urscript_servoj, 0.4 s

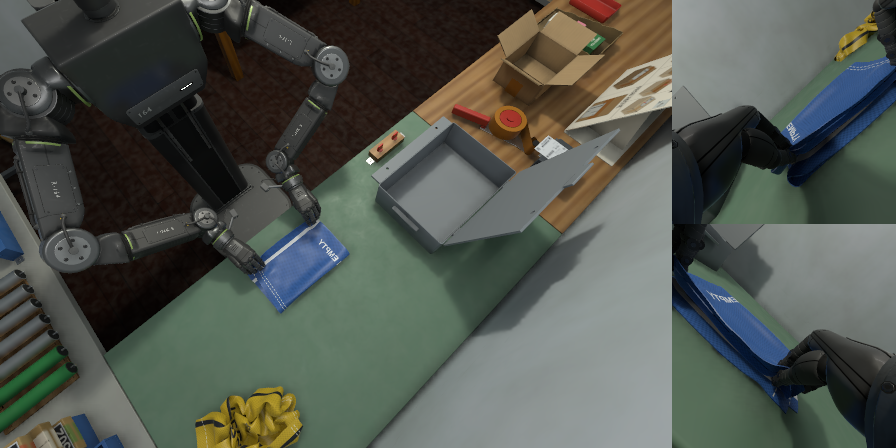R joints 61 35 -118 103 -27 -66 118, 503 -93 20, 49 9 -87, 85 15 50, 0, tips 12 33 106, 18 44 106, 4 42 108, -11 38 103, -23 40 92. L joints 64 37 -119 106 -25 -67 117, 503 101 34, 49 -8 -87, -86 15 -50, 0, tips 12 -32 106, 16 -42 105, 3 -42 106, -11 -38 102, -23 -40 92. Torso joints 780. Base. Camera 821 -70 951, -26 23 -94, 67 74 -1
servoj([1.0704, 0.6182, -2.0577, 1.8002, -0.4653, -1.1565, 2.0569]) # right
rq_move(255) # right
set_thumb([0.012, 0.033, 0.106]) # right
set_index([0.018, 0.044, 0.106]) # right
set_middle([0.004, 0.042, 0.108]) # right
set_ring([-0.011, 0.038, 0.103]) # right
set_little([-0.023, 0.040, 0.092]) # right
servoj([1.1098, 0.6508, -2.0694, 1.8547, -0.4383, -1.1691, 2.0442]) # left
rq_move(255) # left
set_thumb([0.012, -0.032, 0.106]) # left
set_index([0.016, -0.042, 0.105]) # left
set_middle([0.003, -0.042, 0.106]) # left
set_ring([-0.011, -0.038, 0.102]) # left
set_little([-0.023, -0.040, 0.092]) # left
set_torso([0.780])
set_base([0.000, 0.000, 0.0000])

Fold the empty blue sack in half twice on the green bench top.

servoj([1.0734, 0.6424, -2.0562, 1.7753, -0.4803, -1.1113, 2.0758]) # right
set_thumb([0.014, 0.054, 0.099]) # right
set_index([0.017, 0.034, 0.102]) # right
set_middle([0.004, 0.034, 0.104]) # right
set_ring([-0.011, 0.039, 0.103]) # right
servoj([1.1105, 0.6064, -2.0725, 1.8298, -0.4218, -1.1871, 2.0446]) # left
set_thumb([0.014, -0.049, 0.100]) # left
set_index([0.016, -0.032, 0.101]) # left
set_middle([0.004, -0.037, 0.103]) # left
set_little([-0.023, -0.041, 0.092]) # left
